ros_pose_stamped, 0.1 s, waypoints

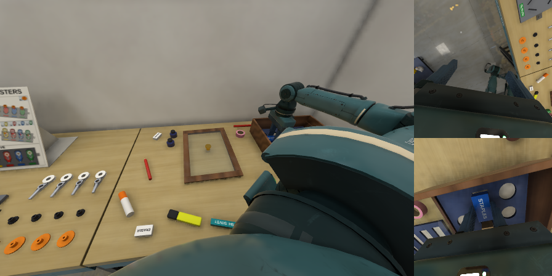R 219 -614 43, 0 0 -100, 78 -63 0, 33. L 425 445 287, 0 0 -100, 22 -98 0, 110. Base. Head -45 39. Camera 90 -60 436, 55 -55 -64, -71 -71 0
right_pose: {position: {x: 0.2187, y: -0.6142, z: 0.0427}, orientation: {x: 0.902, y: 0.432, z: 0.001, w: 0.002}}
right_gripper: {position: 0.0333}
left_pose: {position: {x: 0.4246, y: 0.4453, z: 0.2866}, orientation: {x: -0.994, y: -0.109, z: 0.002, w: 0.001}}
left_gripper: {position: 0.1100}
base: {forward: 0.0000, left: 0.0000, turn_left: 0.000}
head: {pan: -0.786, tilt: 0.689}

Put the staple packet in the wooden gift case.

right_pose: {position: {x: 0.2190, y: -0.6139, z: 0.0372}, orientation: {x: 0.902, y: 0.432, z: 0.002, w: 0.002}}
right_gripper: {position: 0.0262}
left_pose: {position: {x: 0.4246, y: 0.4449, z: 0.2867}, orientation: {x: -0.994, y: -0.106, z: 0.001, w: 0.000}}
base: {forward: -0.0001, left: 0.0003, turn_left: 0.000}
head: {pan: -0.778, tilt: 0.689}
